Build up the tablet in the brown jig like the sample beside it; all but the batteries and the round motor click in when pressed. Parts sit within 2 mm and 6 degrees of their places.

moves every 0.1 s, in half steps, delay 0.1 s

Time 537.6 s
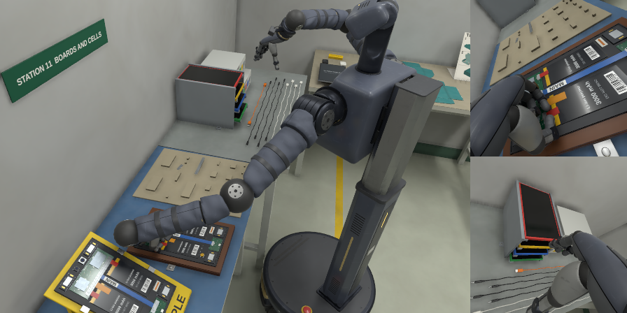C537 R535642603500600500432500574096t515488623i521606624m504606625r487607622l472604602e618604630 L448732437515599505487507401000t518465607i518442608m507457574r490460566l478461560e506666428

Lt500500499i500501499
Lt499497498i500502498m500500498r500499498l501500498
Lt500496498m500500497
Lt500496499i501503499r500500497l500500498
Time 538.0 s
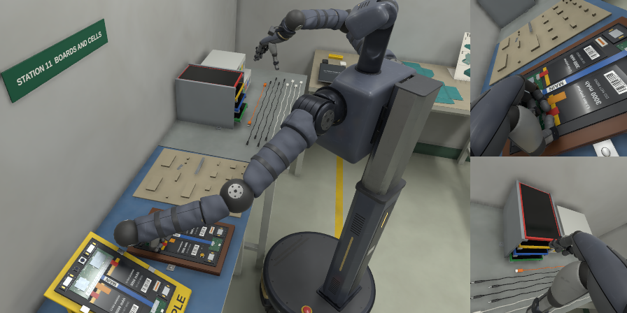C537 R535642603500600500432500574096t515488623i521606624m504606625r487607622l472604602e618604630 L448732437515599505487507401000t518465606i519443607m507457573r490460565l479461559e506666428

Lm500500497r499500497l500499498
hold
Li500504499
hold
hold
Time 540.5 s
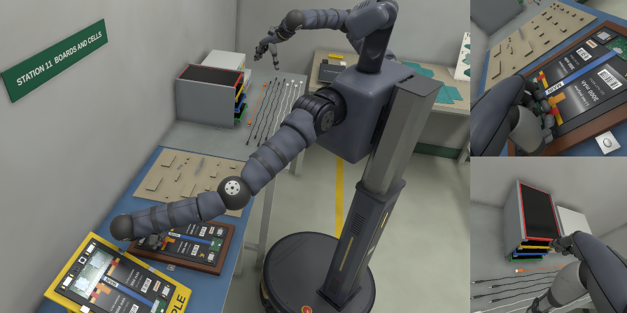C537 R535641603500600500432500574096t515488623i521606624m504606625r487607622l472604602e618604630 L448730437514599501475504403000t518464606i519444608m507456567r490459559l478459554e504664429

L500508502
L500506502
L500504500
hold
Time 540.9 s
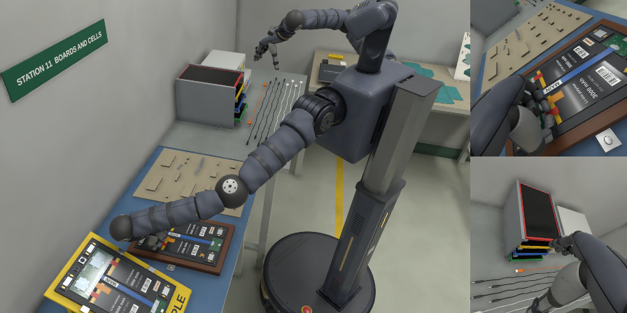C537 R534642603500600500432500574096t515488623i521606624m504606625r487607622l472604602e618604630 L448732437515599500472504404000t518464606i519444608m507456567r490459559l478459554e503664431

hold
Lt500497499i500503499
Lt500499500i500501500
Lt500501500i500499500
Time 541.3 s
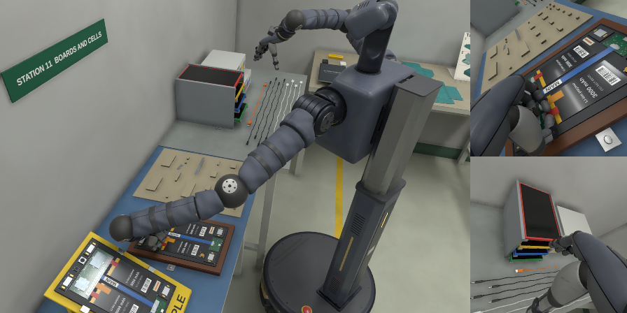C537 R534642603500600500432500574096t515488623i521606624m504606625r487607622l472604602e618604630 L448732437515599500472504404000t518464606i519444608m507456567r490459559l478459554e502664431

Lt500503500i500497500
Lt500504500i500496500
Lt500505501i500495500
Lt500503500i499495500m500500503r500500502l500500502
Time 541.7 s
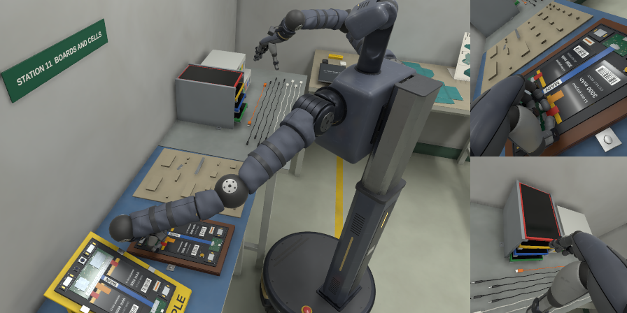C537 R535642603500600500432500574096t515488623i521606624m504606625r487607622l472604602e618604630 L448732437515599500472504404004t518468606i519441608m507456567r490459559l478459554e502664431

Lm500501505l500500503
Lm500500506
Lr500500502
Lm499500503l500500502
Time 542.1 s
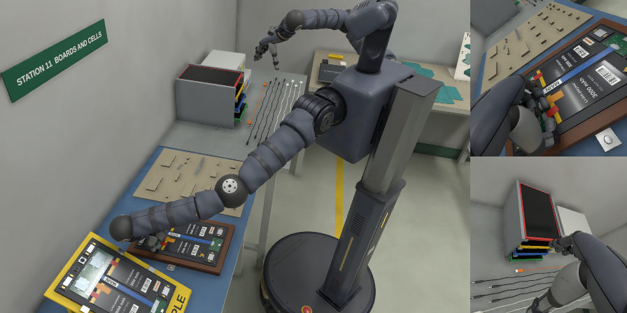C537 R535642603500600500432500574096t515488623i521606624m504606625r487607622l472604602e618604630 L448732437515599500472504404008t518470606i518437608m507456572r490459561l478459556e502664431

Lr500500502
Lr500500502
Lt499504500i499496499r500500502l501501501
L502494500t499512501i499488499
L502486500t497517507i497480508r500501501
L500482500498500502500t497517512i498485511r500501501l500501501
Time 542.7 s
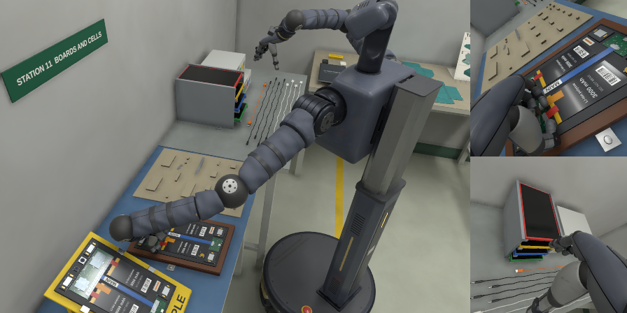C537 R534642603500600500432500574096t515488623i521606624m504606625r487607622l472604602e618604630 L448731437515599500472504404015t517474606i517432607m506457574r490459564l478460559e503664431

L502482500495500505500t498511510i499490510
L502488498495498505500i500495505r500500501
L503494495495498505500t500503502l501500500
L503496495495498505500
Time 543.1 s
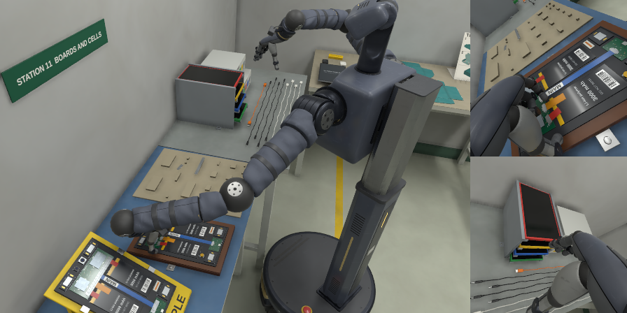C537 R535642603500600500432500574096t515488623i521606624m504606625r487607622l472604602e618604630 L448728436512599498472501404041t514491618i515414620m506457574r490460565l478461560e506663426

L503492493495498505500t501501501
L503490493495498507500
L505490493495498507500
L504490491495500505500e518490481
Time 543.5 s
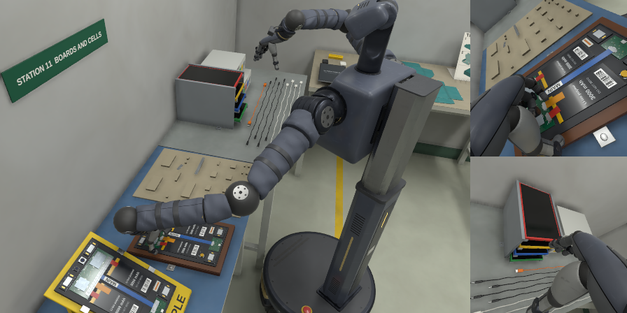C537 R534642603500600500432500574096t515488623i521606624m504606625r487607622l472604602e618604630 L448727435507600494474496404043t515493620i515413620m506457574r490460566l479461560e510663422

L504490489495500505500e514490482
L504494491495498505500e515496484
L504498491495498507500
L502500491495498507500
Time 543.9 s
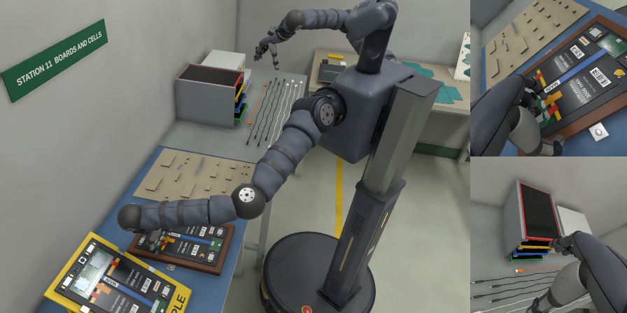C537 R534642603500600500432500574096t515488623i521606624m504606625r487607622l472604602e618604630 L449725433503599490475491404043t516493620i515413620m506457574r490460566l479461560e514661418

L502500491495498505500
L502500491495498505500
L504500491495500505500
L503500495497500505500
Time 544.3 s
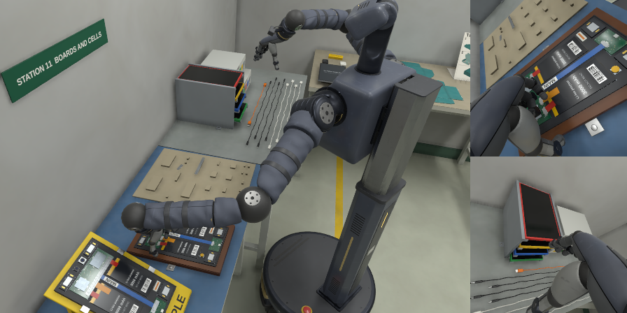C537 R535642603500600500432500574096t515488623i521606624m504606625r487607622l472604602e618604630 L449725431499599487477487404043t516493620i515413620m506457574r490460566l479461560e517662416

hold
hold
hold
L498504500
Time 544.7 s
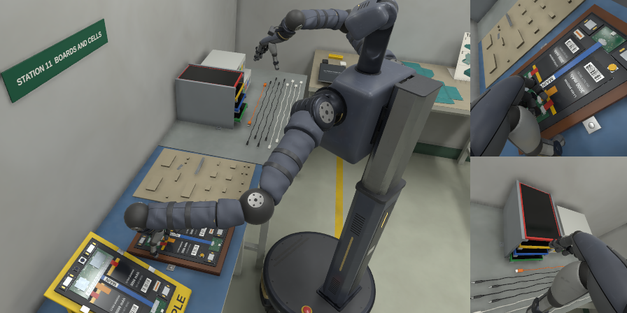C537 R535642603500600500432500574096t515488623i521606624m504606625r487607622l472604602e618604630 L449725430496599485477485404043t516493620i515413620m506457574r490460566l479461560e518662415

L498510498
L498510500
L500508500
L501504496
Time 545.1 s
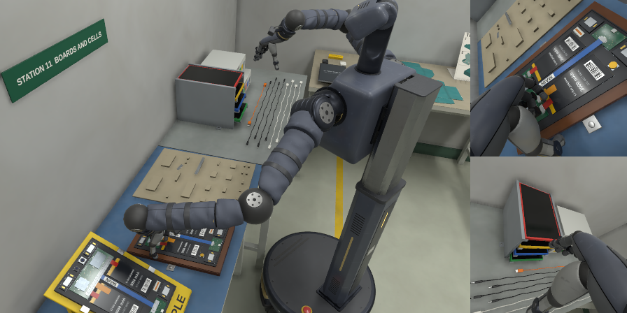C537 R535642603500600500432500574096t515488623i521606624m504606625r487607622l472604602e618604630 L449726430496599485477485404043t516493620i515413620m506457574r490460566l479461560e518662416

L500502492
L498500492
L498500492i500501500
hold
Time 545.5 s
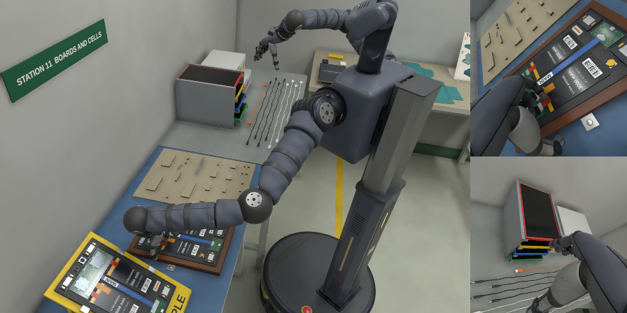C537 R535642603500600500432500574096t515488623i521606624m504606625r487607622l472604602e618604630 L449727429497599485477485404043t516493620i515413620m506457574r490460566l479461560e517662416

L500500498
hold
hold
hold
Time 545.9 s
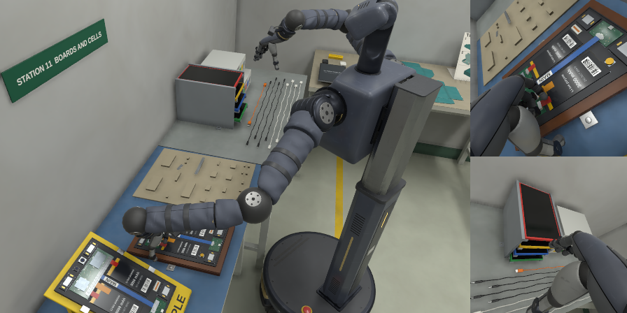C537 R535642603500600500432500574096t515488623i521606624m504606625r487607622l472604602e618604630 L449727428497599485477485404043t516493620i515413620m506457574r490460566l479461560e517662416

L500498502
L501494504
L501490504
L498488500
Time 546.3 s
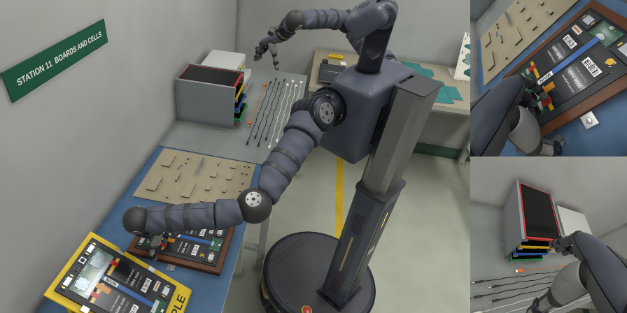C537 R534642603500600500432500574096t515488623i521606624m504606625r487607622l472604602e618604630 L449727428497599485477485404043t515493620i515414620m506457574r490460566l479461560e517662416

L479492497
L460498495500498500500
L468504495
L489510496
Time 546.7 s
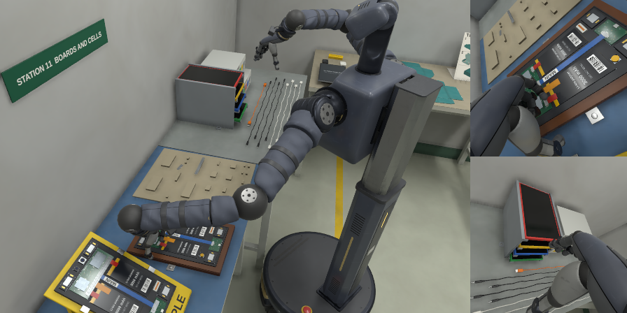C537 R535641603500600500432500574096t515488623i521606624m504606625r487607622l472604602e618604630 L444725428497599486478485404043t515493620i515414620m506457574r490460566l479461560e513660419

L500518500
L502522500500500500500
L502526500i500499500
L502532498
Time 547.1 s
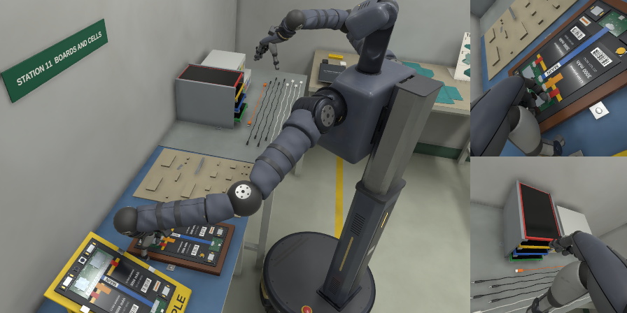C537 R535641603500600500432500574096t515488623i521606624m504606625r487607622l472604602e618604630 L443727428496599486478486404042t515493620i515415620m506457574r490460566l479461560e510661421

L501532496i500496502
Li500494503
Li500493503
Li500491503
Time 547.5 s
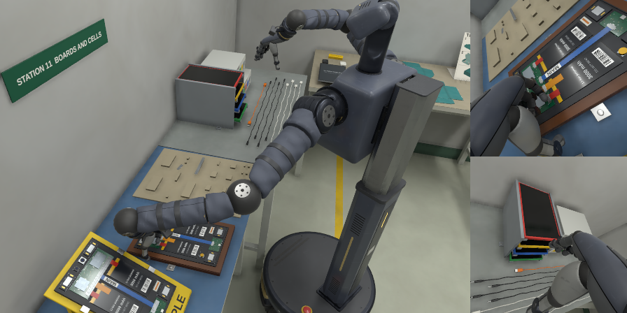C537 R535642603500600500432500574096t515488623i521606624m504606625r487607622l472604602e618604630 L443728429496599488478487403040t515493620i515418618m506457574r490460566l479461560e509661422

L500530492
Li499490503
L503536493i499489503
L503544493i499488503
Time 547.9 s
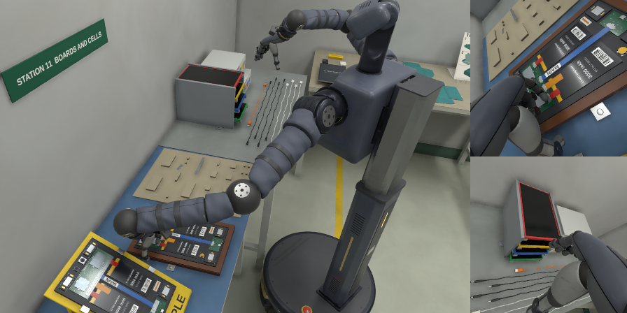C537 R535642603500600500432500573096t515488623i521606624m504606625r487607622l472604602e618604630 L443728428497599488478488403041t515493620i516417619m506457574r490460566l479461560e509661422

Li499487502
L500546492i499486502
Li499484502
Li499483502
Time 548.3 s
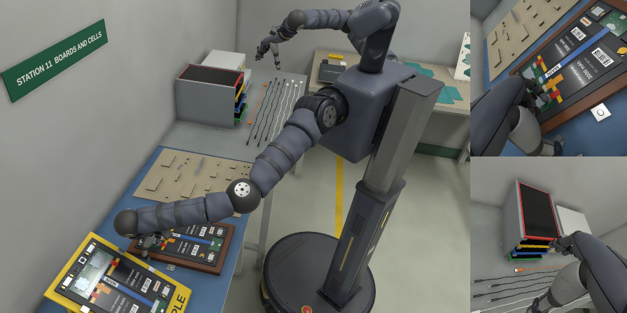C537 R536641604499600500432500573096t515488623i521606624m504606625r487607622l472604602e618604630 L443728429496599489477489403040t515493620i516418619m506457574r490460566l479461560e509661423

L502542491i498482502
L502526491
L501510494
L501498496i499483501
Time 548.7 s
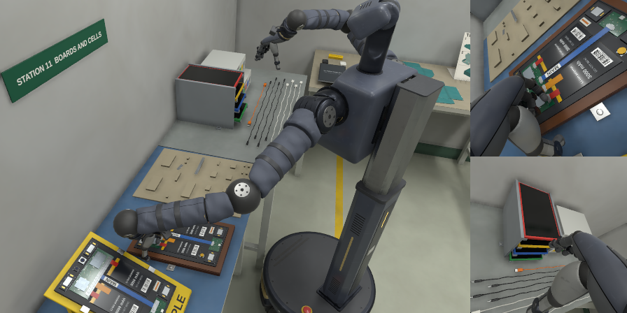C537 R536642603500600500432500573096t515488623i521606624m504606625r487607622l472604602e618604630 L443727428497599489477488403041t515493620i515416620m506457574r490460566l479461560e509661422

L502486500e511486483
L506478509i500491499
L510474516i501507499
L509486510i501512499
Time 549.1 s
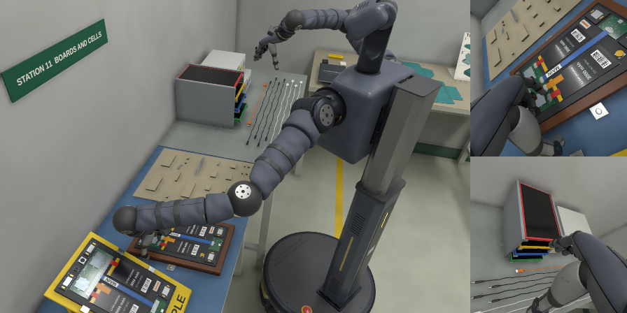C537 R534642603500600500432500574096t515488623i521606624m504606625r487607622l472604602e618604630 L443724428497599486478486404049t515493620i514400621m506457574r490460566l479461560e511659419

L502496502i501511499
Lt498500500
hold
hold
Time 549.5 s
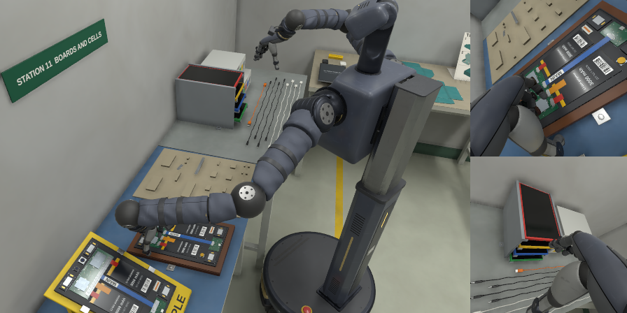C537 R535641603500600500432500574096t515488623i521606624m504606625r487607622l472604602e618604630 L444722430497599485478485404043t515493620i515412620m506457574r490460566l479461560e513659418

hold
L503502503502500498500t502495493i501509488
L501504506503500497500t503489487i501512488
L502506508507500494500t502489488i501511490
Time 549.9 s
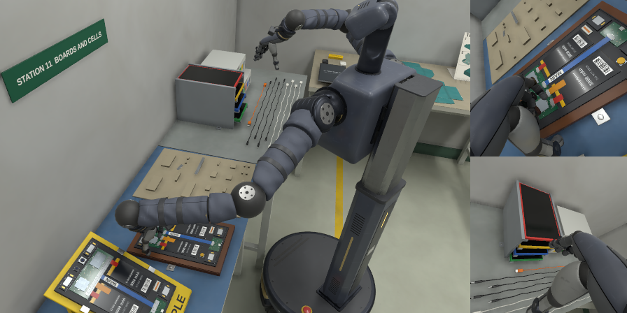C537 R535641603500600500432500574096t515488623i521606624m504606625r487607622l472604602e618604630 L444723430498599486478486404040t514491618i515416617m506457574r490460566l479461560e513659418

L504508509508500492500t501491493i501510497
L507508511508500492500t501493498i501511500
L506508509506500492500t501490499i501511500
L506508509506500492500t501492500i501505500
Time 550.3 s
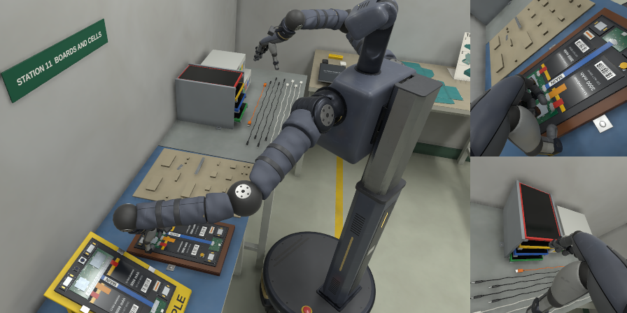C537 R534642603500600500432500574096t515488623i521606624m504606625r487607622l472604602e618604630 L445724432502600491477492403019t516478607i517431608m506457574r490460566l479461560e510660420

L505506511508500492500t501494500i501504500
L505508511508500492500t500499500i500501499
L504508509508500492500t500503499i501505498m500500499r500500499l500500499
L506508509508500492500t500501500i500501500m501500500r500501500l500500501
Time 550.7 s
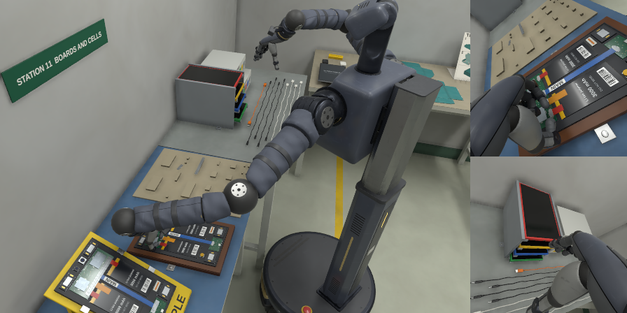C537 R535641603500600500432500574096t515488623i521606624m504606625r487607622l472604602e618604630 L447726434509600497477499403008t517470607i518437608m506457574r490460566l479461560e508661423

L504506509506500492500i500501500l500500501
L504506509505500493500t500494498i500504498m500500499r500500499l500500499
L503504505505500495500t500498500i500501500m500500501r500499500l500500499
L503502503t500496499i500503499m500500499r500499499l500500499
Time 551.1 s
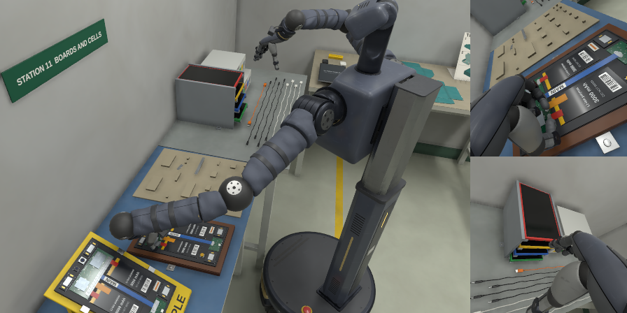C537 R535641603500600500432500574096t515488623i521606624m504606625r487607622l472604602e618604630 L448727436514599502477505403007t517470606i518440607m507457574r490460566l479461560e505662427

Lt500499501i499497501m500500501r500500501l500500501
hold
hold
L500514498i500499501
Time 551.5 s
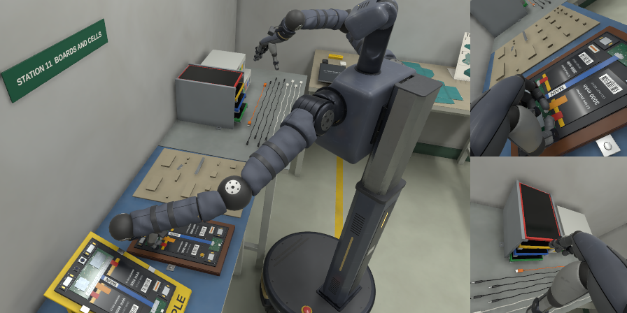C537 R535642603500600500432500574096t515488623i521606624m504606625r487607622l472604602e618604630 L448728437515599503477507403004t517467606i518439607m507457574r490460566l478461560e504663428

L500526498
L500526498498500500500
L500516500
L502508500
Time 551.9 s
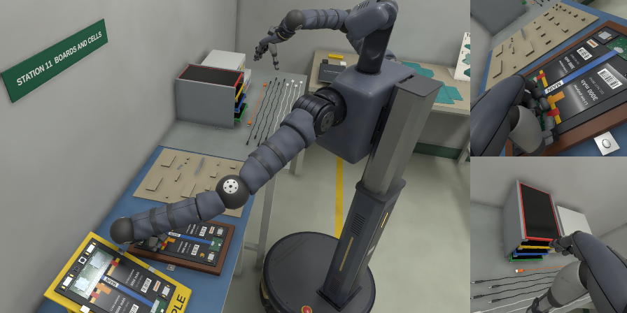C537 R534642603500600500432500574096t515488623i521606624m504606625r487607622l472604602e618604630 L448732437515599503477506403004t517467606i518438608m506457574r490460566l478461560e503664430

hold
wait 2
Li500501500
Lt500497499i500503499m500500499r500500499l501500499
Lt501495498i501505498m500500497r500500497l501500497
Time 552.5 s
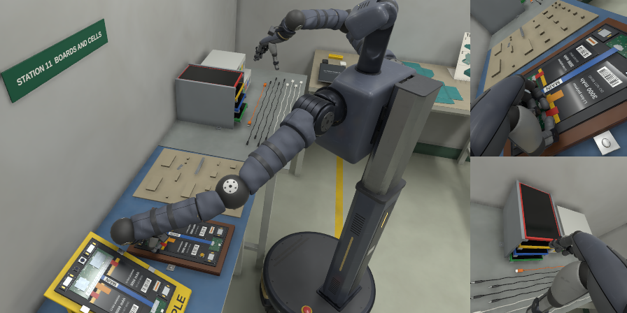C537 R535642603500600500432500574096t515488623i521606624m504606625r487607622l472604602e618604630 L448732437515599503477506403004t517467606i518438608m506457574r490460566l478461560e503664430

hold
Lm500500497r500500497l501500497
Lm500500497r500500497l501500497
Lm500500497r500500497
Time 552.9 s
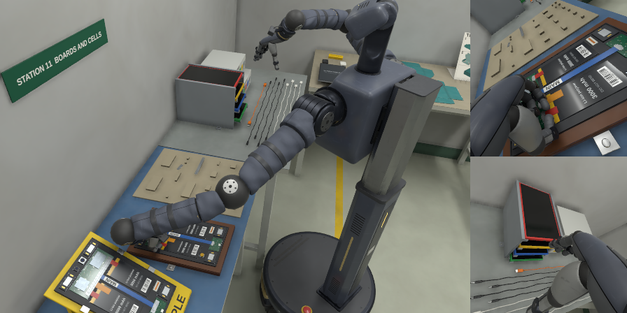C537 R535642603500600500432500574096t515488623i521606624m504606625r487607622l472604602e618604630 L448733437515599502477506403000t518464605i519441607m507457570r490460562l479461556e503664430

Lt500497500i500503499m500500497r500500497l500500498
Lm500500497r500500497l500500498
hold
Lt500497499i500504499m500500497r500499498l500499498
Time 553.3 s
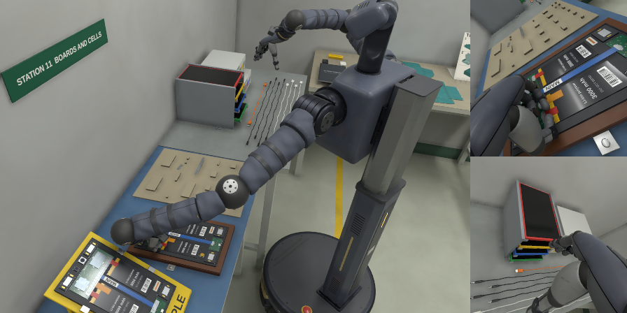C537 R535642603500600500432500574096t515488623i521606624m504606625r487607622l472604602e618604630 L448732436515599502477506403000t518464605i518441607m507457567r490460559l479461553e503664430

L500500500
L500496500
L500494498i501504498m500499498r499499499l500499499
L500492498
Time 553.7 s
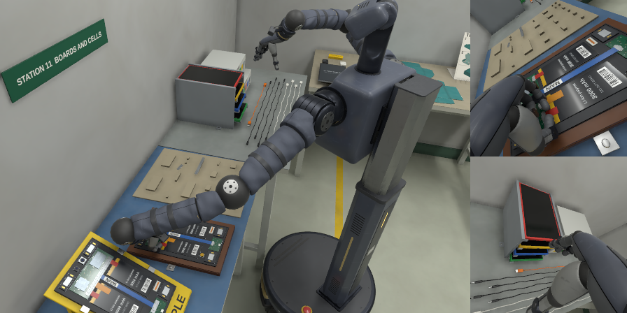C537 R534642603500600500432500574096t515488623i521606624m504606625r487607622l472604602e618604630 L448732436515599502477506403000t517464606i518441608m507457564r491459557l479460552e503664430

L500492500t501496498i501504498m500499499r499499499l500499499
Lm500499500r500498499
Li500501500m500499500
Lt499504502i499498502m500501512r500502510l501502509
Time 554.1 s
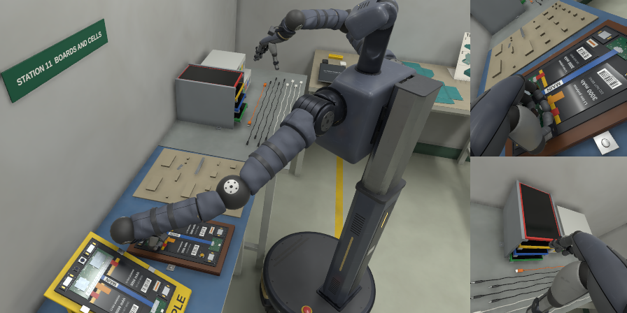C537 R535641603500600500432500574096t515488623i521606624m504606625r487607622l472604602e618604630 L448731436515599502477506403000t518460604i519445606m507455563r490458556l478459551e503664429

Lt499503502m500501508r500502507l501502506
Ll500501504
Lt500502501i500498501m500500502r500500502l500500502
L502498500t500504500i499496500m500500502
L502496502t500504500r500500502
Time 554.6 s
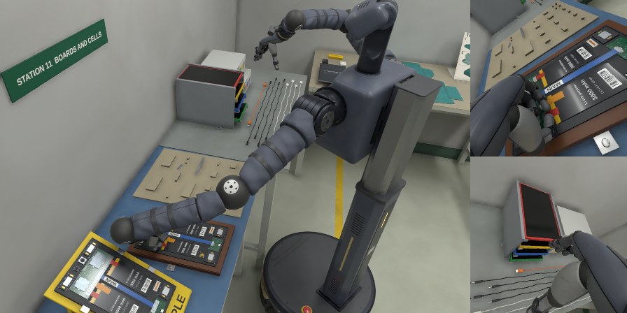C537 R535642603500600500432500574096t515488623i521606624m504606625r487607622l472604602e618604630 L448731436515599502477506403000t517463606i518442608m507456571r490460563l478461557e503664430

Lm500500502r500500502l500500501
Li500499500r500500501
L500498500
hold
hold
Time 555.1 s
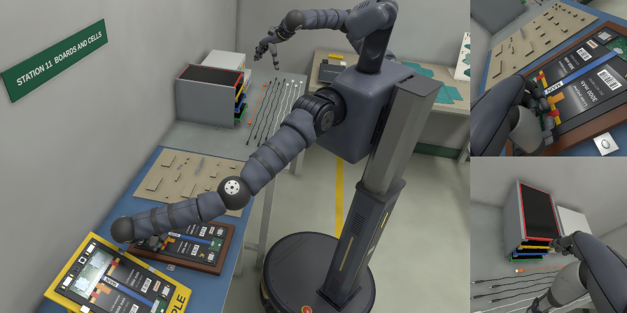C537 R535642603500600500432500574096t515488623i521606624m504606625r487607622l472604602e618604630 L448731436515599502477506403004t517467606i518439608m507457574r490460566l478461559e504664429

L500502500
L500508500502502500500
L500510500
L500508500
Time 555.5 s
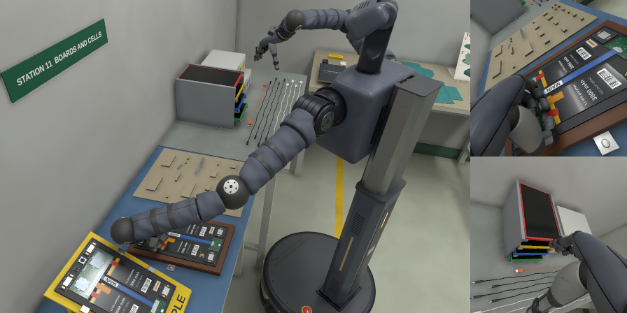C537 R535642603500600500432500574096t515488623i521606624m504606625r487607622l472604602e618604630 L448732436515599503476507403004t517467606i518439608m507457574r490460566l478461559e503664430

L500504500
hold
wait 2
Lt500496501i500505500
hold
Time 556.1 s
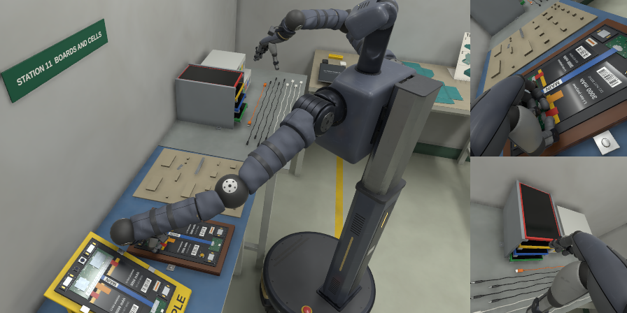C537 R535642603500600500432500574096t515488623i521606624m504606625r487607622l472604602e618604630 L448732436515599503476507403004t517467606i518439608m507457574r490460566l478461559e502664431

Lt500496500i501505500
Li500500499
L500502500t500501499i500502499
Lt500499498i501504498m500500498r500500498l501500498
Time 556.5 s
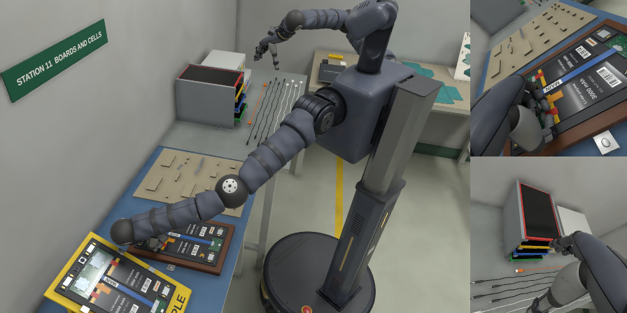C537 R535642603500600500432500574096t515488623i521606624m504606625r487607622l472604602e618604630 L448732436515599503476507403000t518464606i518442608m507457574r490460566l478461559e502664431

Lm500500497r500500497
Lt500498499i501504499m500500497r500500497l501500497
Lm500500497r500500497
Lt500497499m500500497r500500497l500500498
